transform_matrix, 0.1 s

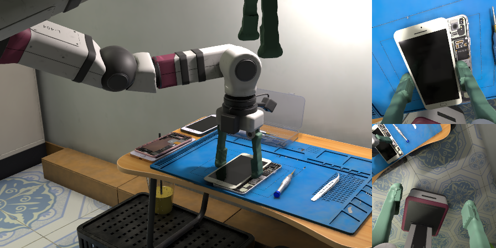R 527 38 712, 0 0 -100, 0 -100 0, 100. L 559 296 400, -1 1 -100, 71 -70 -1, 72. Camera 350 -629 851, 10 93 -35, 99 -12 -3
right matrix: 1.000 0.000 -0.002 0.527 0.000 -1.000 -0.001 0.038 -0.002 0.001 -1.000 0.712; gripper: 0.100
left matrix: 0.702 0.712 -0.008 0.559 0.712 -0.702 0.007 0.296 -0.001 -0.011 -1.000 0.400; gripper: 0.072

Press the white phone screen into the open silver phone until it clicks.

left matrix: 0.702 0.712 -0.010 0.559 0.712 -0.702 0.008 0.297 -0.001 -0.012 -1.000 0.401; gripper: 0.066
